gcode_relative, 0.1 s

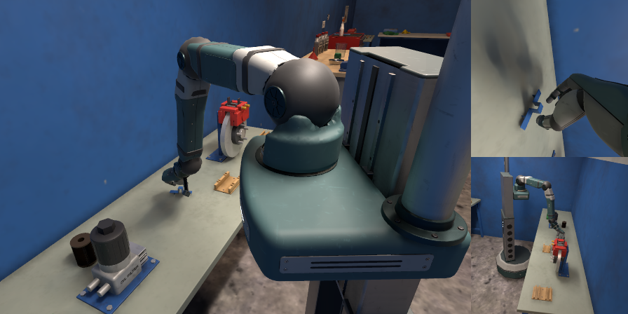R 385 -524 46, -18 -58 -79, 95 -30 0, 20, tips 15 22 124, 15 71 126, 7 43 74. Base. Camera 165 453 671, 0 -89 -46, -100 1 -1

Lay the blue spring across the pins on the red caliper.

G91 G1 X0.4 Y0.6 Z-5.6 A0.0 B0.0 C0.0 S14.2
M100 (thumb) -0.1 5.1 0.0
M100 (index) 0.1 -5.8 0.0
